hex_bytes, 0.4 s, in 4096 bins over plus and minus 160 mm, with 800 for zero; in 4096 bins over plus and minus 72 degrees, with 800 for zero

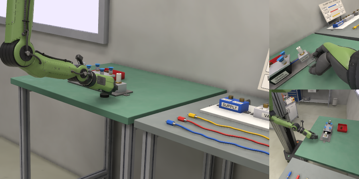R -104 471 1839, -2 57 82, 100 0 3, 30, tips 15 23 124, 24 68 126, 7 68 125, -10 41 63. Base. Camera 1354, 1 25 97, 100 -4 0

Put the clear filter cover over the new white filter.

A8787B70F7FD7FF802D808008008008008008008008008008008007DD800800800
